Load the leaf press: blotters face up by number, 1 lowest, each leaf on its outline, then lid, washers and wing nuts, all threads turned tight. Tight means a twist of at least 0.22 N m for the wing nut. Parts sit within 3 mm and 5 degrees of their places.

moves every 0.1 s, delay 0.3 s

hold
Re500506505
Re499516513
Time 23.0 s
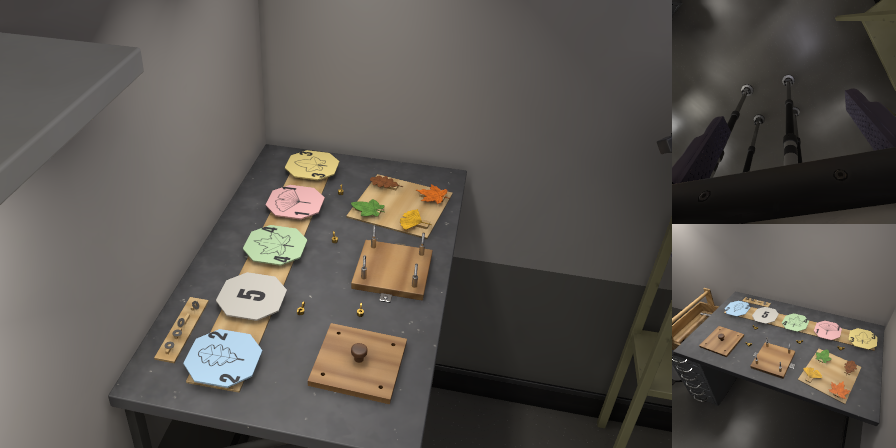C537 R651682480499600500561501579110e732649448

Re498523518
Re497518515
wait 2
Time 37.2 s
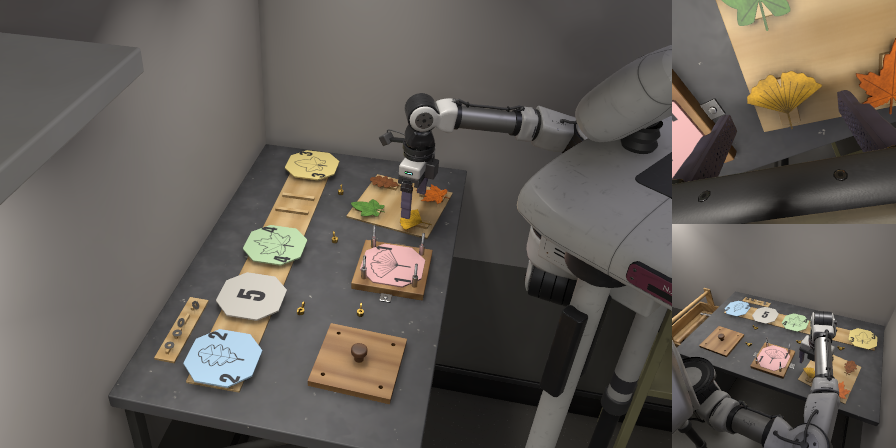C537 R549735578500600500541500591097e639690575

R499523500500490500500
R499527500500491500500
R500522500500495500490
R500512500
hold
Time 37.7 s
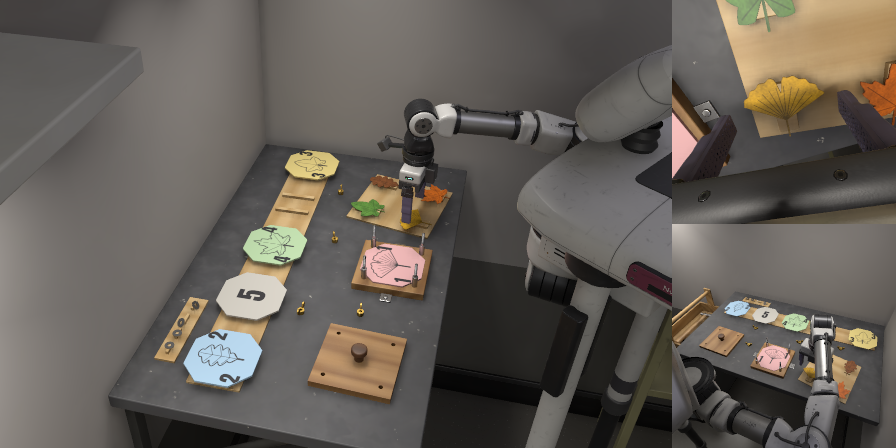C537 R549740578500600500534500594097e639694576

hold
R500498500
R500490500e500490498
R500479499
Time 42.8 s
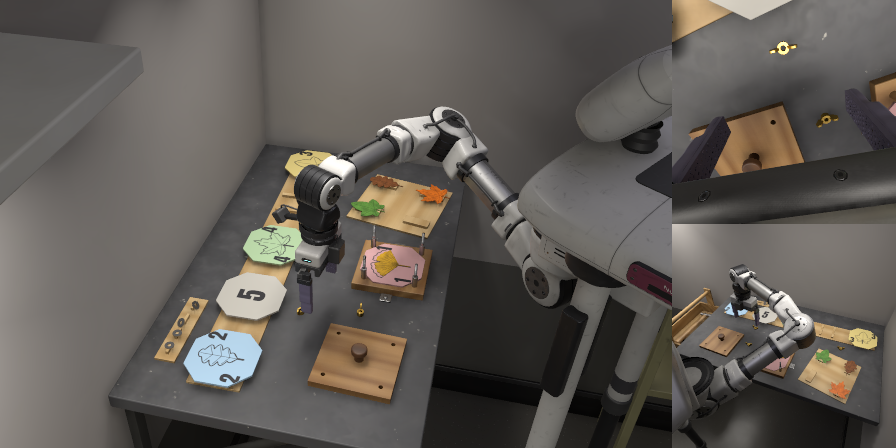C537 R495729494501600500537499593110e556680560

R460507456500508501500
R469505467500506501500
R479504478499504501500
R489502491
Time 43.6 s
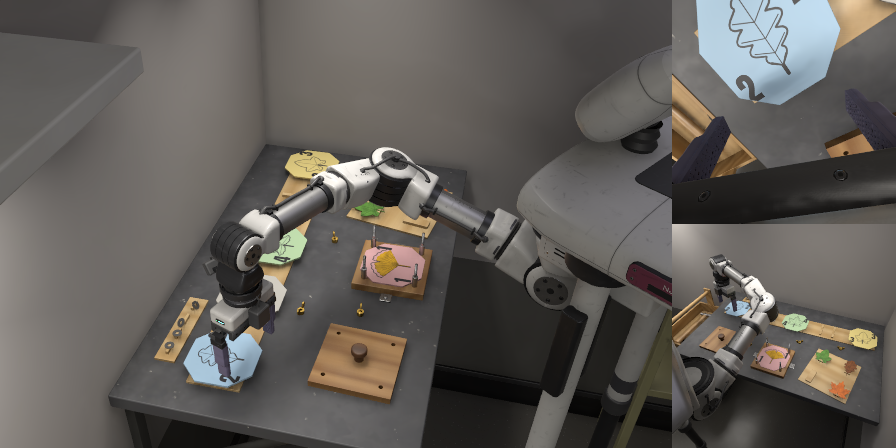C537 R467734462500600500554500584110e529683527

R501519499500499501500
R501524499e499508504
R500522500e499507503
R499517501e499506502
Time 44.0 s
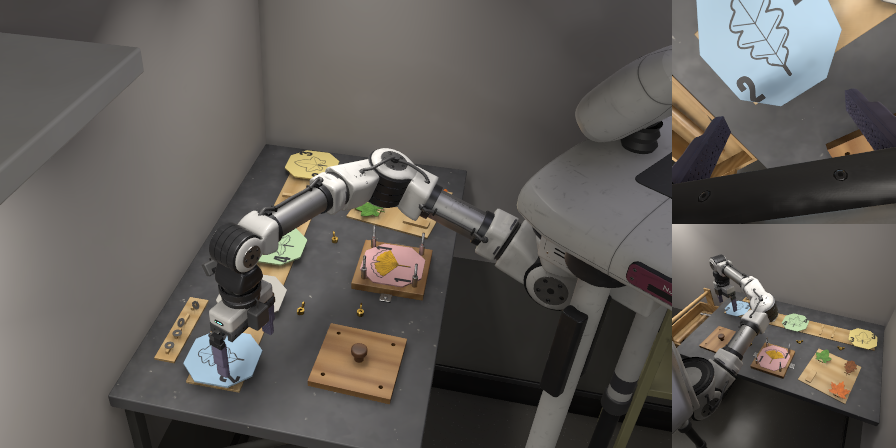C537 R467735462500600500555500584110e529684527

R498513501
R497507502
R497503502500500500490
R498501501
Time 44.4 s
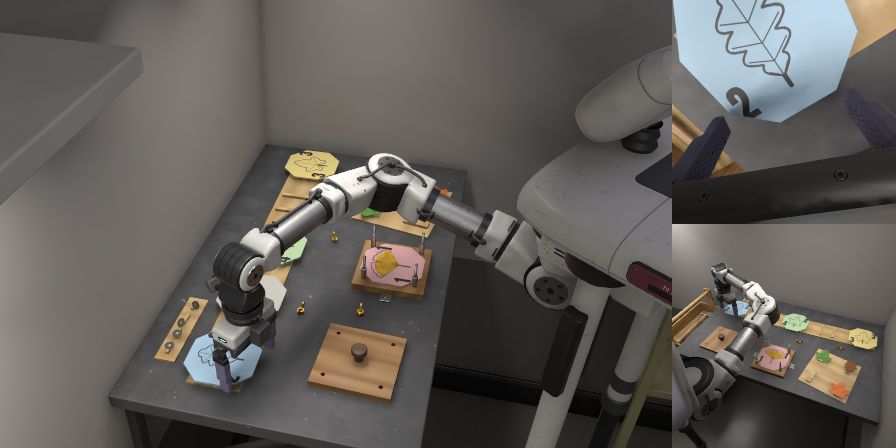C537 R467744462500600500554500584110e528687529

hold
hold
hold
hold
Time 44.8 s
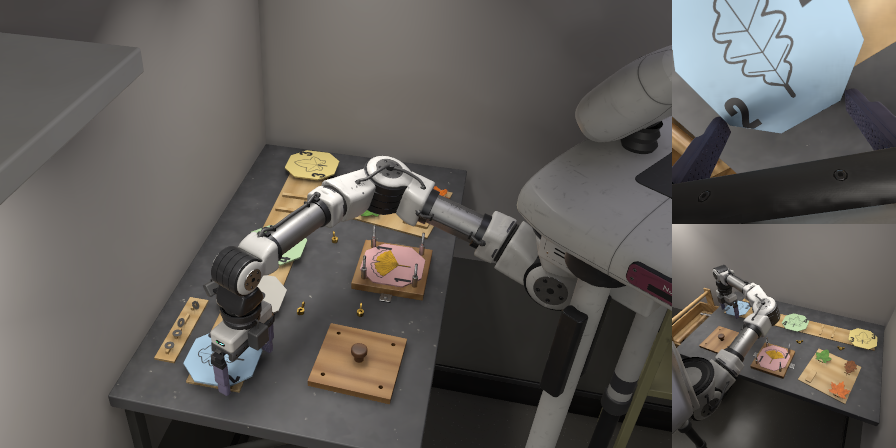C537 R466746463500600500554500584110e528689529

R500498500
R500489500500500500490
R501477501
R503464502
R507457505e508478501
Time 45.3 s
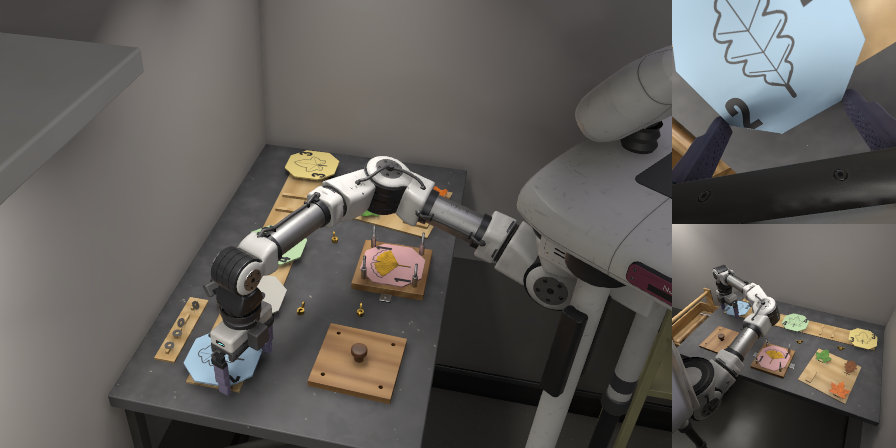C537 R466746462500600500554500584107e528689529

R512466510e511480508
R519480515e514487517
R529492524e520492530
R538497531e528493540
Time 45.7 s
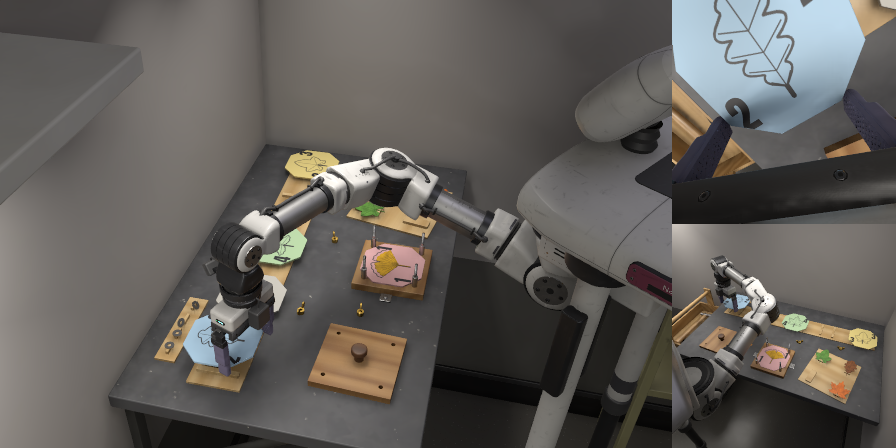C537 R467735463500600500554500584106e530682529

R545500536e534495545
R548501539500501499500e539497545
R549501541e544498544
R550501541e547500541
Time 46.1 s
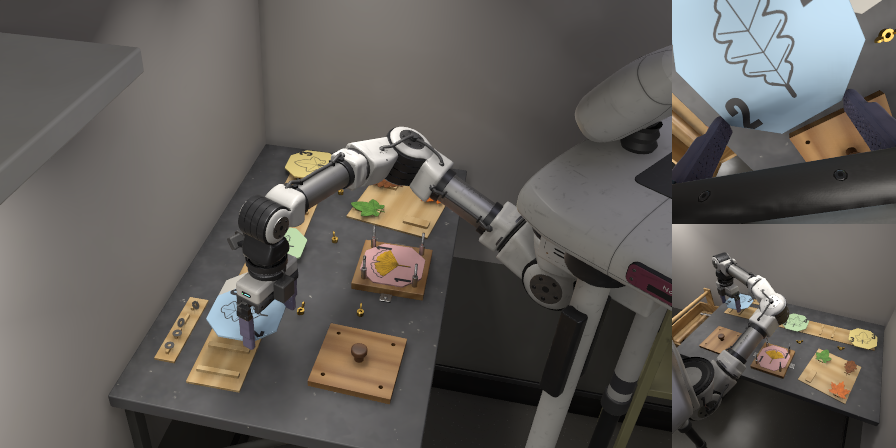C537 R479727473499600500554500584106e539678541

R550501540e550502538
R550501540e553505535
R550500541e557508532
R550500541e560511528
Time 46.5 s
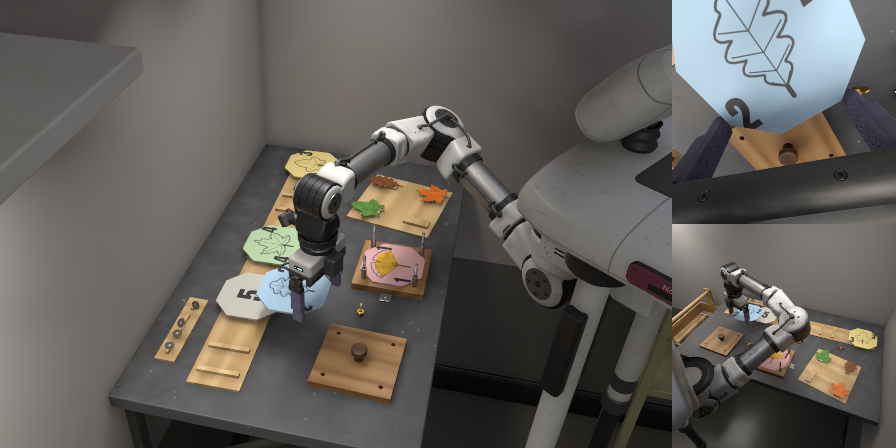C537 R500727490499600500555501584106e558677560

R550501541e563514524
R550501540501501499500
R547500538
R543500535e563511506
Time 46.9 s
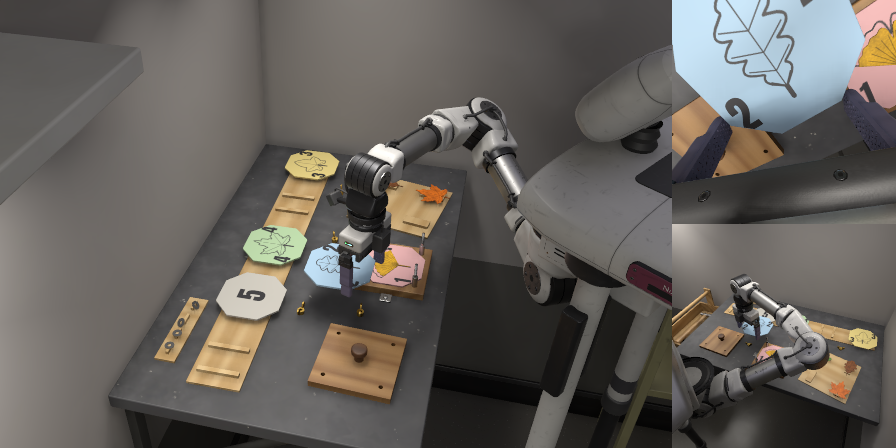C537 R521727507499600500555501584106e582680574

R532500526e554499499
R521500517e537496496
R510500508
hold
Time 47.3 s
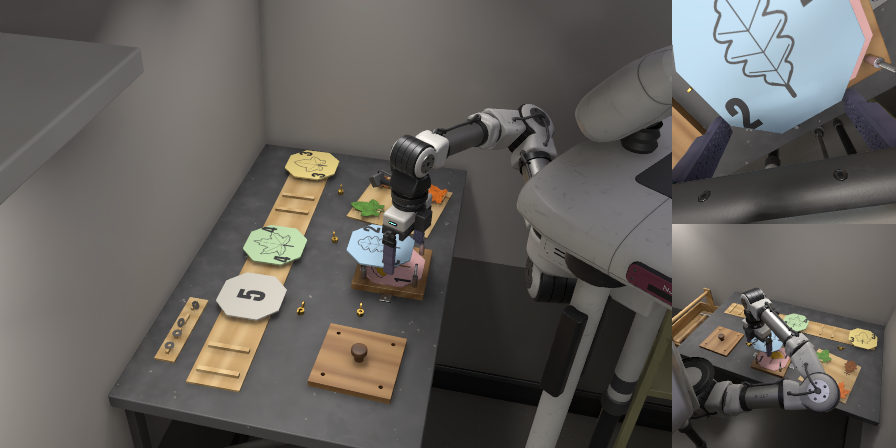C537 R541727523500600500556500583106e610686580

R500500501
hold
R500502500
R500510500
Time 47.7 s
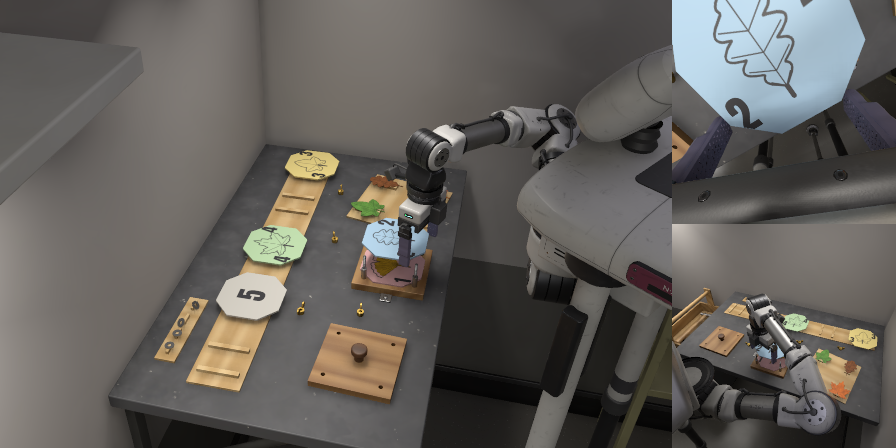C537 R547727528500600500556500583106e620685578

R500520501
R500529501
R500532500
R500526500
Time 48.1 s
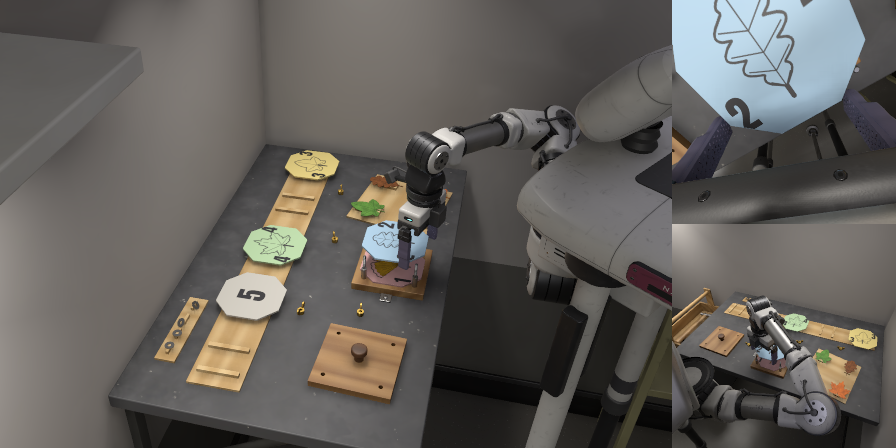C537 R547730528500600500556500583106e620686579

R500517500500501500506
R500508500
hold
R500501500
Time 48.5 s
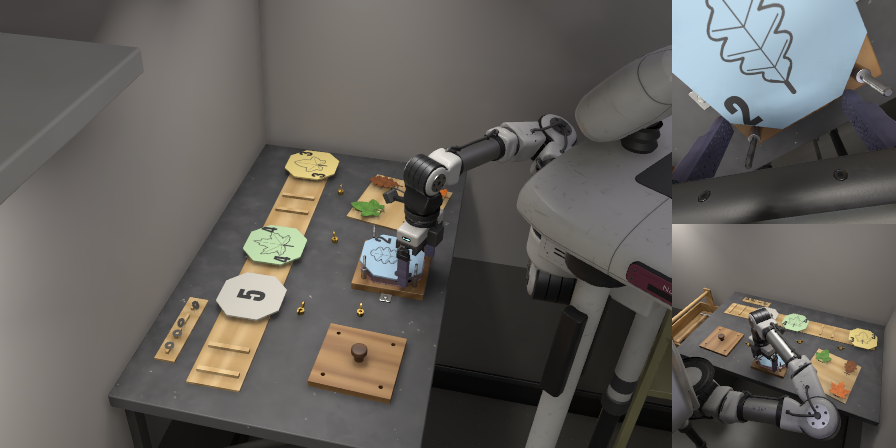C537 R547742528500600500556500583104e620693580

hold
hold
hold
R500490500
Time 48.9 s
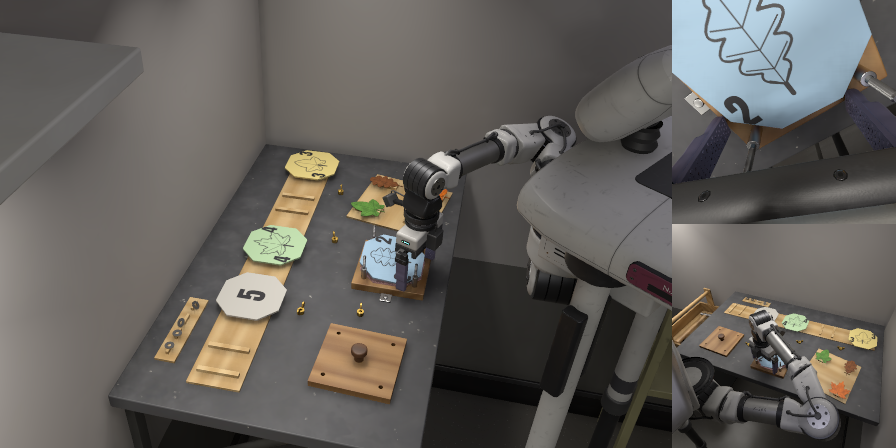C537 R547743528500600500556500583110e620694581

R500479500e503488498
R500470500
R500467502500499500460
R498474513500499500460
R496484527499498500460e515492495
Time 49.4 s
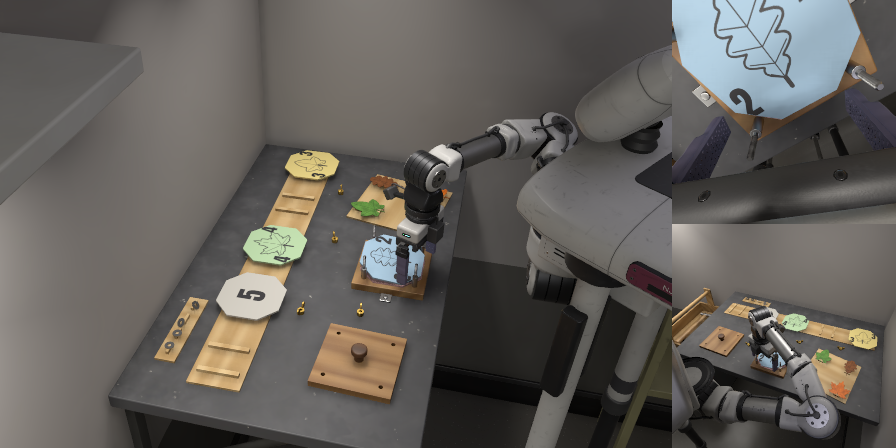C537 R547737528500600500556500583110e620691580

R493492544499497500500e521493494
R492495555500497500461e518502497
R491499560500497500500e515498496
R491501562501496500500e511495496
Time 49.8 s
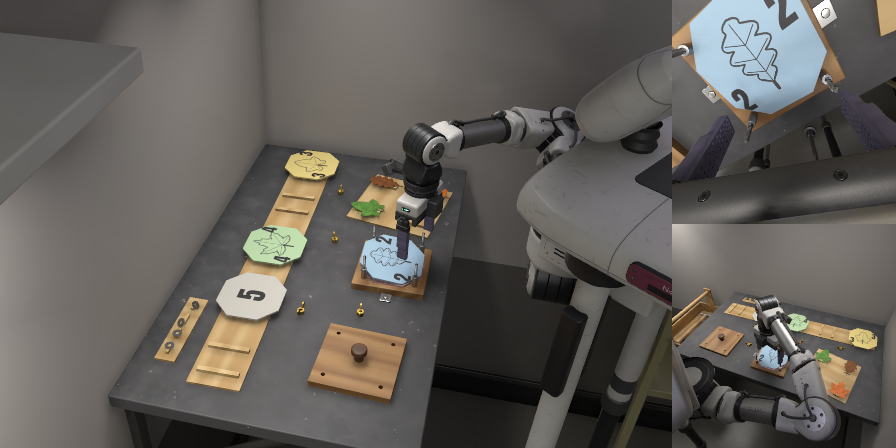C537 R546728536500600499554500584094e623687578

R491503564501496500500e505503500
R490507563501496501500e498510503
R490509563501496501500e493512505
R491509562501496500500e489512506
